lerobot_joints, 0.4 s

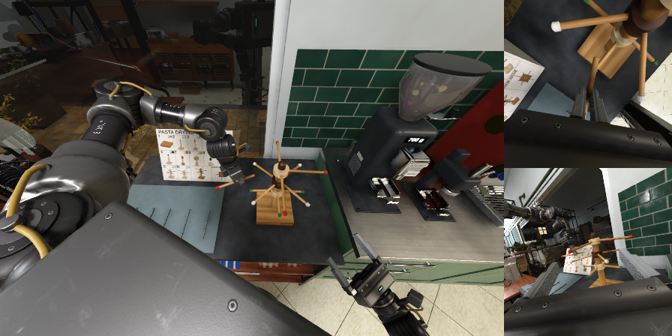R joints 22 55 -89 117 36 25 -144, 373 -130 1092, 48 84 24, 87 -50 0, 110. L joints 88 51 -104 121 -64 -16 -63, 472 281 1054, 20 -16 -97, -62 -78 0, 9. Torso joints 917. Base. Camera 119 37 1610, 58 31 -75, 47 -88 0
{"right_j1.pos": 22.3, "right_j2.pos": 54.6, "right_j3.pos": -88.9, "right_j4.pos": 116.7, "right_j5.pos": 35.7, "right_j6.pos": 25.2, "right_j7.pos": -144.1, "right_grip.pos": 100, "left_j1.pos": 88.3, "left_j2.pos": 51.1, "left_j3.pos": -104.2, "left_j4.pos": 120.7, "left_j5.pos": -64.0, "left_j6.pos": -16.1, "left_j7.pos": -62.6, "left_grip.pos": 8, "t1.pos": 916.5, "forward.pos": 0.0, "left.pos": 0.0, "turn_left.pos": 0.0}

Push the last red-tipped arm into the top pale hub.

{"right_j1.pos": 22.3, "right_j2.pos": 54.6, "right_j3.pos": -88.9, "right_j4.pos": 116.7, "right_j5.pos": 35.7, "right_j6.pos": 25.2, "right_j7.pos": -144.1, "right_grip.pos": 100, "left_j1.pos": 94.4, "left_j2.pos": 46.9, "left_j3.pos": -100.9, "left_j4.pos": 115.6, "left_j5.pos": -67.1, "left_j6.pos": -2.3, "left_j7.pos": -82.6, "left_grip.pos": 0, "t1.pos": 916.4, "forward.pos": 0.0, "left.pos": 0.0, "turn_left.pos": 0.0}
